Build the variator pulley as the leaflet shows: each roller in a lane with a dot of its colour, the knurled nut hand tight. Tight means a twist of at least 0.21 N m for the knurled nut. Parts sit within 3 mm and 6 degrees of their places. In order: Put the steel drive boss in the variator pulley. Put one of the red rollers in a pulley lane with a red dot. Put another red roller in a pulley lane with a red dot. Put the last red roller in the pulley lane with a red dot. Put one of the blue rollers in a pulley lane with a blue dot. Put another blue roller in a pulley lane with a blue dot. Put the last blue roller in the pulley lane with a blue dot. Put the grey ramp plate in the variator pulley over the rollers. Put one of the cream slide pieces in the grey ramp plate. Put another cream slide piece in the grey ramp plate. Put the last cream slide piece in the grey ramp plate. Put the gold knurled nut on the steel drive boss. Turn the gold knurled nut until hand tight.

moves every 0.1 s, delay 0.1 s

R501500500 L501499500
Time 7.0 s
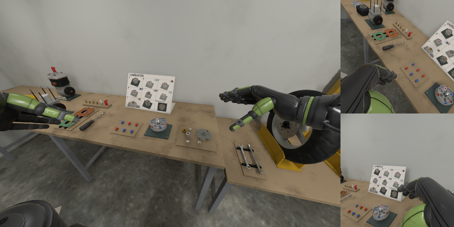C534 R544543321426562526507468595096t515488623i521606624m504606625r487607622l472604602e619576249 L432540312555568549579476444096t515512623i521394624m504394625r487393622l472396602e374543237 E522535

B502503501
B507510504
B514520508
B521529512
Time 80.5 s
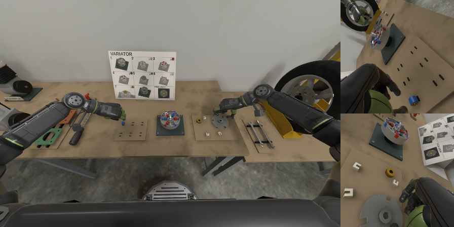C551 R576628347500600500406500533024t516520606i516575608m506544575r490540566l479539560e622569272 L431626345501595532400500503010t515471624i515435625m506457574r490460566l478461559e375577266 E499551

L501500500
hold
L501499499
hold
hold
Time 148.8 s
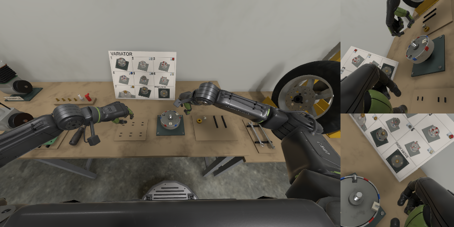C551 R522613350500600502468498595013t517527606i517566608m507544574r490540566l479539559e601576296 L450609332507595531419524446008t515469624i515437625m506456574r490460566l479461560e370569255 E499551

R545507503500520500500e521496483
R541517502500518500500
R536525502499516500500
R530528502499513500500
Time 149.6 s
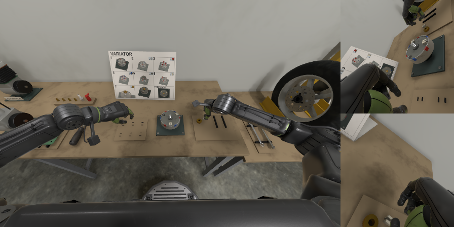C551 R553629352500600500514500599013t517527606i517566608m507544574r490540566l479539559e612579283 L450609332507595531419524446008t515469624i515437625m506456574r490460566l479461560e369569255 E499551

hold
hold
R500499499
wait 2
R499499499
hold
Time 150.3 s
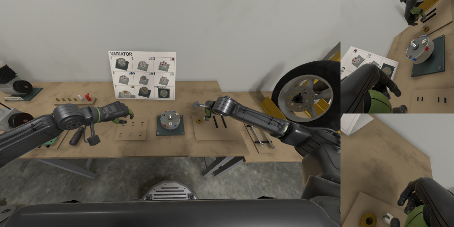C551 R554631352500600500517500599013t517527606i517566608m507544574r490540566l479539559e612580282 L450609332507595531419524446008t515469624i515437625m506456574r490460566l479461560e369569255 E499551

hold
hold
R501507496500503501500t500497500i500503500
R501515494500505501500
R501517495500504500500t500498500
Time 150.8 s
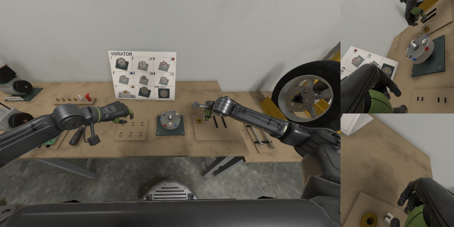C551 R554633351499600500520500598015t517526606i517568608m507544574r490540566l479539559e612581281 L450609332507595531419524446008t515469624i515437625m506456574r490460566l479461560e369569255 E499551

R501514498
R500508500
hold
R500500499
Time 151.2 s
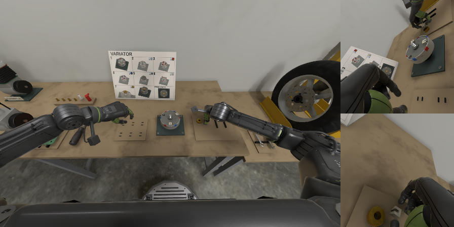C551 R554638351500600500522500598017t517525606i517569608m507544574r490540566l479539559e611583281 L450609332507595531419524446008t515469624i515437625m506456574r490460566l479461560e369569255 E499551

hold
Rt500505500i500495500
hold
Ri500495500
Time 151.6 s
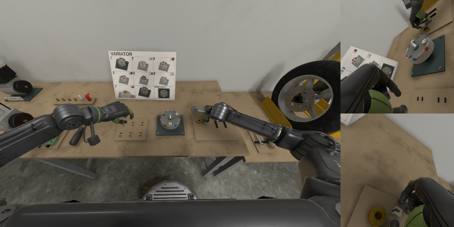C551 R554639351500600500522500598013t517527606i517567608m507544574r490540566l479539559e611583281 L450609332507595531419524446008t515469624i515437625m506456574r490460566l479461560e369569255 E499551

Ri500495500
Rt500501500i501495500
Rt500501500i501495500
Rt500503500i501495500
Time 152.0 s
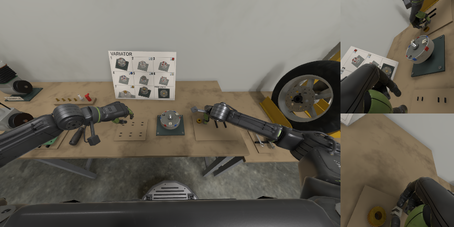C551 R554639351500600500522500598007t517530606i518561608m507544574r490540566l479539559e611583281 L450609332507595531419524446008t515469624i515437625m506456574r490460566l479461560e369569255 E499551

Rt500504500i500495500
Rt500500499i500499499
Rt501502498i501497497m500500499r500500499l500500499
R501497499t501505497i501494496m500500497r500500497l500500497
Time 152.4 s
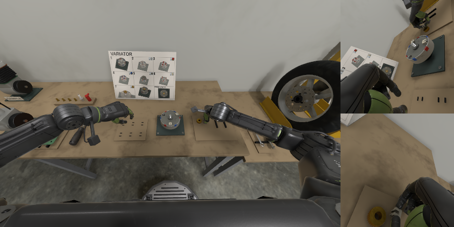C551 R554638351500600500522500598005t517532607i518558609m507544574r490540566l479539559e611583281 L450609332507595531419524446008t515469624i515437625m506456574r490460566l479461560e369569255 E499551

R500488499t501507497i501493496
R498477499m500500497r500500497e502490505
R487469498500502500500t500507497i502491496m500500497r500500497l501501498e495490513
R474466497500504500500m500500497l501501498
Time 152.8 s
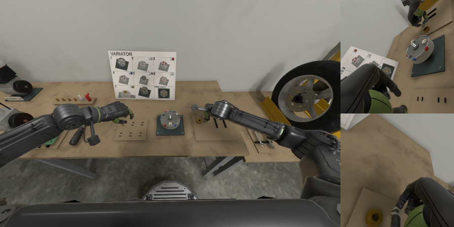C551 R553632351500600500523500597004t518533606i518559608m507544571r490540562l479540557e610580284 L450609332507595531419524446008t515469624i515437625m506456574r490460566l479461560e369569255 E499551

R465466498500505500500m500500497r500500497l501501498
R460468497500506500500m500500497r500500497l500500498
R455473497500507500500
R452481496500508500500m500500497r500501497l500500498e452500532
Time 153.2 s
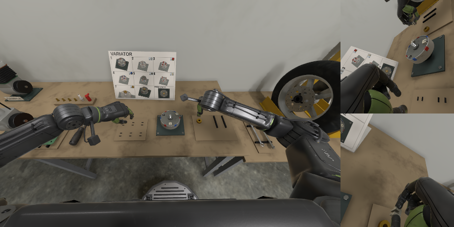C551 R537618350499600501531500595003t518533606i519558608m507544567r490540559l479540554e596581296 L450609332507595531419524446008t515469624i515437625m506456574r490460566l479461560e370569255 E499551

R449489496500508500500
R448494497500508500500m500500497l500501498
R448498496500508500500
R449501496500507500500m500501498r499501499e446494515
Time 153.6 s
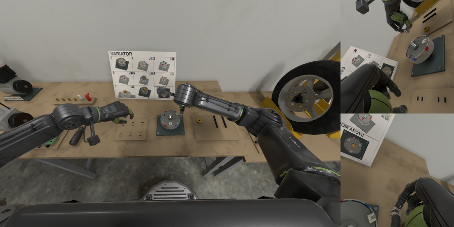C551 R517614350499600500541500591003t518533606i519558608m507544564r490541557l479541552e579581305 L450609332507595531419524446008t515469624i515437625m506456574r490460566l479461560e370569255 E499551

R453503496500507500500e453481515
R460505497500506500500e460478512
R476510498e476484507
R492513499500501501500e493492503
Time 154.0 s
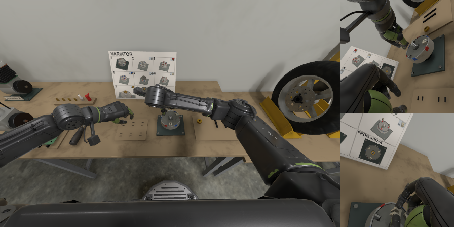C551 R495616349500600500551500586004t518533606i519558608m507545563r490542556l478541551e556574312 L450609332507595531419524446008t515469624i515437625m506456574r490460566l479461560e370569255 E499551

R501509499e500497501
hold
hold
hold
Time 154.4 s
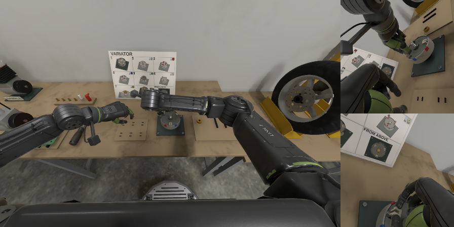C551 R494620349500600500551500586004t518533606i519558608m507545562r490542556l478541551e556574313 L450609332507595531419524446008t515469624i515437625m506456574r490460566l479461560e370569255 E499551

hold
R501501498502501500500
R501502498503503499500e496496501
R501502498
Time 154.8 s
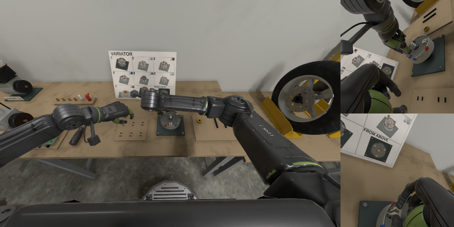C551 R494620348500600502552498585004t518533606i519558608m507545562r490542556l478541551e556573313 L450609332507595531419524446008t515469624i515437625m506456574r490460566l479461560e370569255 E499551

R501502499e498494502
R501504499e500497501
R500503500e498500500
R500505499e499503499
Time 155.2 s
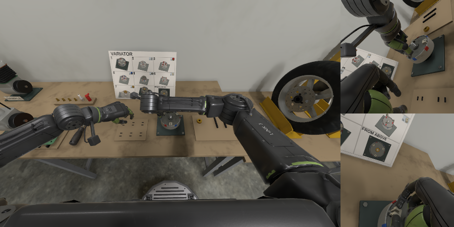C551 R494621349501600503554497584004t518533606i519558608m507545562r490542556l478541551e556572313 L450609332507595531419524446008t515469624i515437625m506456574r490460566l479461560e370569255 E499551

R500505498e500503499
R500503498
R500503498
R500504498
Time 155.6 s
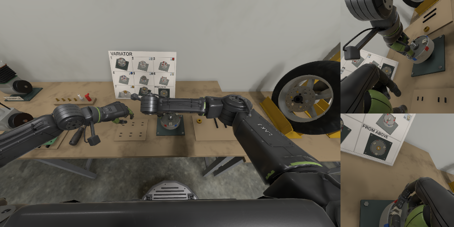C551 R494623349501600503554497584004t518533606i519558609m507545562r490542556l478541551e555573313 L450609332507595531419524446008t515469624i515437625m506456574r490460566l479461560e370569255 E499551

R500503498
R500502498
hold
hold
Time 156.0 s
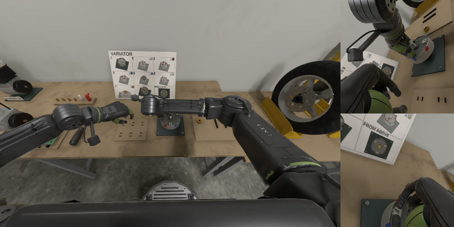C551 R494625349501600503554497584004t518533606i519559609m507545562r490542556l478541551e555574312 L450609332507595531419524446008t515469624i515437625m506456574r490460566l479461560e370569255 E499551

hold
Rt500503498i500495497r500501500
Rt500501500i500499500r500500499
Rt500498500i500502500r500499500
Rt500495500i500504500r500499500
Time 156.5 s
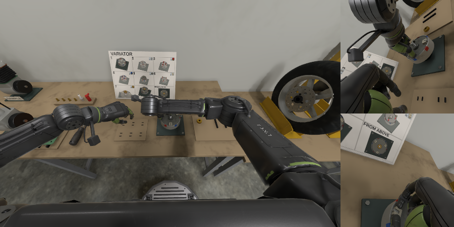C551 R494625349501600503554497584004t518533606i519559609m507545562r490542556l478541551e555574313 L450609332507595531419524446008t515469624i515437625m506456574r490460566l479461560e370569255 E499551

R501499499t499490500i499510499m500499502r500499502l500499501
Rt499483500i498518498m500499506r500501504l500499503
Rt498484500i498514499m500500507r500500505
Rt498486500i499507500m500500506l501499505
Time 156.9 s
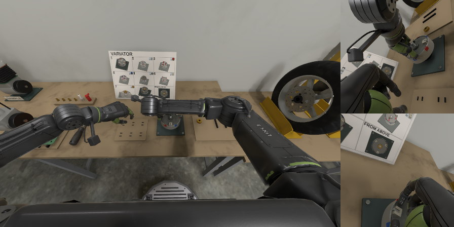C551 R494625349501600503554497584023t517521606i517573608m507544566r490541559l478540553e555574313 L450609332507595531419524446008t515469624i515437625m506456574r490460566l479461560e370569255 E499551

Rt498492499i499500500m500500506r500498504
Rt499495498r500498503l500500503
Rr500499503l500500502
Rt500498497i500499500l500500502
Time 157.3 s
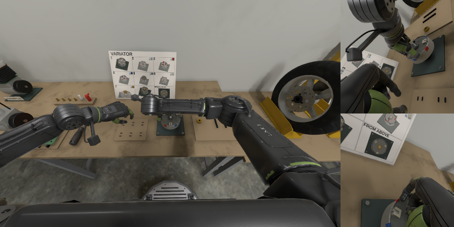C551 R494625349500600503554498584031t515514607i516576607m507544573r490539564l478540558e555573313 L450609332507595531419524446008t515469624i515437625m506456574r490460566l479461560e370569255 E499551

Rt501498497
Rt501499497r500501501
R501499499r500501501
R501495499
R501487499t501499498m499500501l501499501
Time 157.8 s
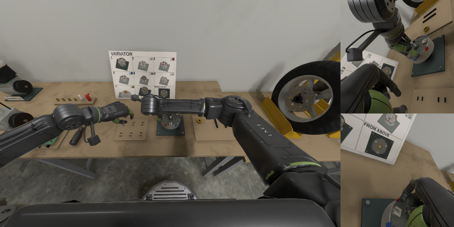C551 R494625349501600502554498584029t515515607i516575607m507544574r490540565l478540559e555573313 L450609332507595531419524446008t515469624i515437625m506456574r490460566l479461560e370569255 E499551

R502479499t501502499e501486504
R509477500500494500500e512477506
R522480500500484500500t500502500e534475504
R533485500500477500500e552482498
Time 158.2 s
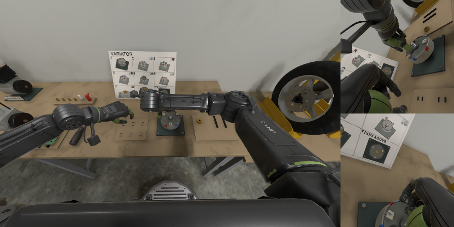C551 R495617349501600503550497586027t516517606i516575607m506544574r490540566l479539560e558568314 L450609332507595531419524446008t515469624i515437625m506456574r490460566l479461560e370569255 E499551

R540489499499473500500e563488490
R542492499499470500500e566493482
R541495500500469500500
R541500500500470500500
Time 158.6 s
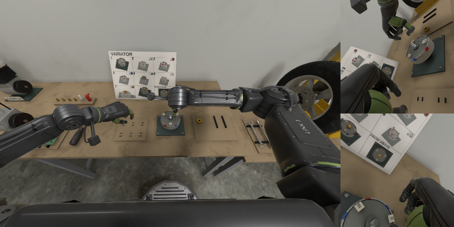C551 R513613348500600502506498600026t516518607i516575607m506544574r490540566l479539560e591561306 L450609332507595531419524446008t515469624i515437625m506456574r490460566l479461560e370569255 E499551

R541506500499470500500
R540514500499470499500
R539522500499471499500
R536528500499473500500
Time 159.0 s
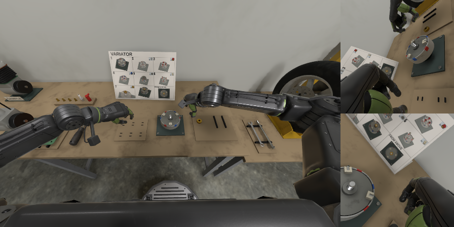C551 R530617348500600501462499592026t516518607i516575607m506544574r490540566l479539560e611560292 L450609332507595531419524446008t515469624i515437625m506456574r490460566l479461560e369569255 E499551

R533532500500476500500
R527529501501481500500
R519521500500486500500e506499493
R512512500500491500500e502498498
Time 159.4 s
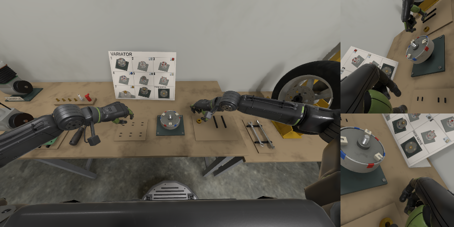C551 R543630348500600500434500575026t516518607i516575607m506544574r490540566l479539560e617561284 L450609332507595531419524446008t515469624i515437625m506456574r490460566l479461560e369569255 E499551

R504504500
R501501499
hold
R500499499
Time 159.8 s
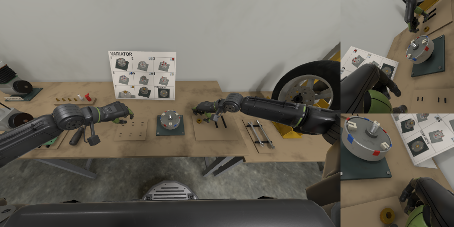C551 R546632349500600501430500571026t516518607i516575607m506544574r490540566l479539560e617560284 L450609332507595531419524446008t515469624i515437625m506456574r490460566l479461560e369569255 E499551

R500503498
R500510497
R500516496
R500516498
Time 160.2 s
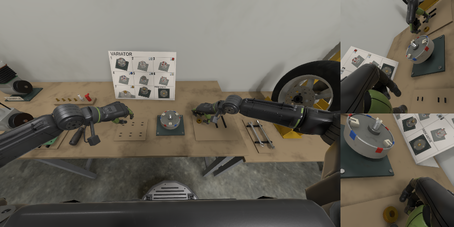C551 R546636348500600500430500571026t516518607i516575607m506544574r490540566l479539560e617562284 L450609332507595531419524446008t515469624i515437625m506456574r490460566l479461560e369569255 E499551

R500512499
hold
R500500499
hold
